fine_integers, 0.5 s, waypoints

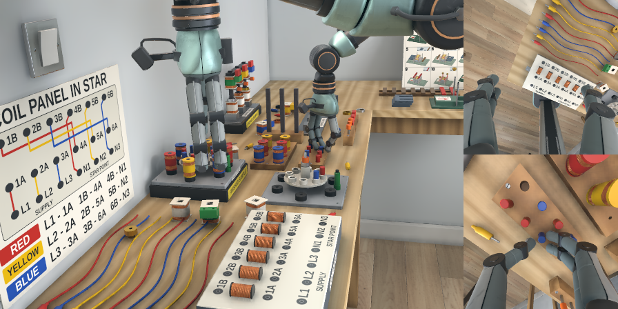R 239 -525 836, 0 0 -100, 44 -90 0, 16, tips 0 -17 145, 12 16 147, -12 16 146. L 599 128 1081, 0 0 -100, 0 -100 0, 126, tips 0 75 145, 12 -74 147, -12 -74 147. Base. Camera 639 792 1288, -10 -94 -32, -99 13 -5
23891,-52520,83576,30567,7127,56,1590,0,-1684,14531,1152,1650,14679,-1151,1582,14629,59889,12838,108107,-31405,-25,38,12610,0,7514,14544,1152,-7408,14653,-1151,-7408,14653,0,0,0

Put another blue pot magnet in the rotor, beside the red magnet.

23894,-52556,83247,30582,7123,35,715,0,-1184,14531,1151,1150,14679,-1152,1182,14629,59876,12819,108115,-31409,-26,35,12610,0,7516,14543,1152,-7410,14652,-1152,-7410,14652,-10,-5,-1
